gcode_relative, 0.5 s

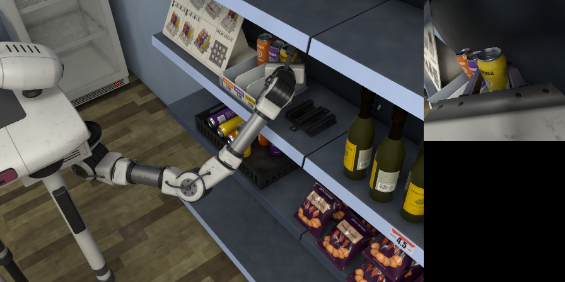R 876 -208 478, 72 67 -17, 68 -73 0, 52. Base. Camera 90 -1113 1259, 35 65 -68, 83 -55 -11

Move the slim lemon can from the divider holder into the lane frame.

G91 G1 X4.4 Y0.1 Z-16.5 A0.0 B0.0 C0.0 S42.3
